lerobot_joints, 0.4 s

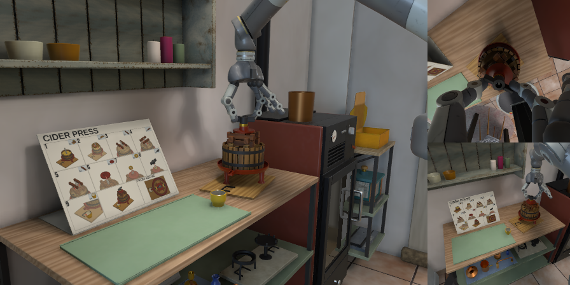R joints -33 54 -57 79 22 84 62, 702 -6 232, 0 1 -100, -43 -90 -1, 44, tips 0 -35 177, 30 124 157, 0 32 178, -30 124 157. Torso joints 704. Camera -27 891 381, 68 -70 -20, -72 -70 0
{"j1.pos": -32.6, "j2.pos": 54.4, "j3.pos": -57.3, "j4.pos": 79.4, "j5.pos": 22.2, "j6.pos": 84.5, "j7.pos": 62.3, "grip.pos": 29, "thumb_x.pos": 0.0, "thumb_y.pos": -34.9, "thumb_z.pos": 176.5, "index_x.pos": 30.3, "index_y.pos": 124.2, "index_z.pos": 156.9, "middle_x.pos": 0.0, "middle_y.pos": 32.4, "middle_z.pos": 178.3, "ring_x.pos": -30.3, "ring_y.pos": 124.4, "ring_z.pos": 156.9, "t1.pos": 704.4}

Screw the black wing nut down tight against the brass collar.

{"j1.pos": -33.5, "j2.pos": 55.4, "j3.pos": -59.3, "j4.pos": 79.6, "j5.pos": 23.7, "j6.pos": 85.5, "j7.pos": 69.4, "grip.pos": 28, "thumb_x.pos": 0.0, "thumb_y.pos": -34.5, "thumb_z.pos": 176.5, "index_x.pos": 30.3, "index_y.pos": 124.3, "index_z.pos": 156.8, "middle_x.pos": 0.0, "middle_y.pos": 30.4, "middle_z.pos": 178.3, "ring_x.pos": -30.3, "ring_y.pos": 124.5, "ring_z.pos": 156.8, "t1.pos": 704.3}
